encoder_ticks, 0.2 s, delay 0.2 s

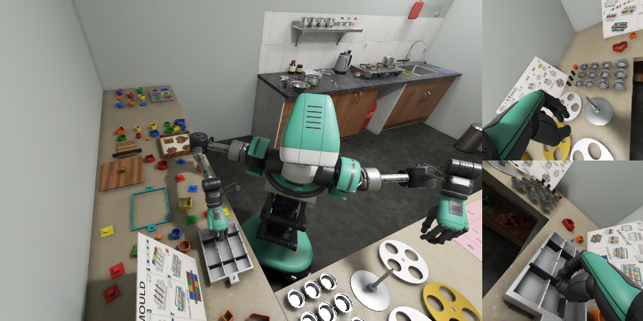R joints 114 92 -89 133 90 -53 4, 479 -239 40, 8 4 -100, 79 61 9, 0, tips 15 41 124, 23 53 125, 7 53 126, -10 43 56, -22 42 51. L joints 85 109 -17 114 111 -95 18, 376 414 280, -1 -1 -100, -100 0 1, 11, tips 15 -34 124, 24 -60 126, 6 -60 126, -10 -40 66, -21 -39 60. Torso joints 100. Base. Camera 934 -61 854, -74 -20 -64, -32 95 7
3350,3094,1038,3559,3074,1448,2092,0,15,41,124,23,53,125,7,53,126,-10,43,56,-22,42,51,3015,3287,1849,3343,3307,972,2249,11,15,-34,124,24,-60,126,6,-60,126,-10,-40,66,-21,-39,60,100,0,0,2048

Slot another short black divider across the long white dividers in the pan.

3340,3096,1031,3562,3060,1462,2094,0,15,40,124,23,54,125,7,54,126,-10,43,56,-22,42,51,3014,3286,1850,3343,3307,972,2249,11,15,-34,124,24,-61,126,6,-61,126,-10,-40,66,-21,-39,60,100,0,0,2048
